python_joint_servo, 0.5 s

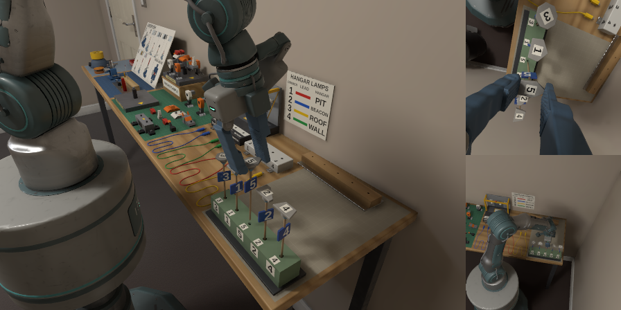R joints 31 8 126 11 34 33, 425 -209 1032, 24 -2 -97, 93 29 22, 36. Torso joints 187. Base. Camera 260 -640 1313, 22 83 -52, 96 -27 -2
arm.servo_j([0.547, 0.145, 2.206, 0.197, 0.585, 0.575])
arm.gripper.move(0.036)
torso.move(0.187)
base.move(0.000, 0.000, 0.000)

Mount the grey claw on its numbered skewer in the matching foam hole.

arm.servo_j([0.543, 0.199, 2.239, 0.223, 0.496, 0.547])
arm.gripper.move(0.027)
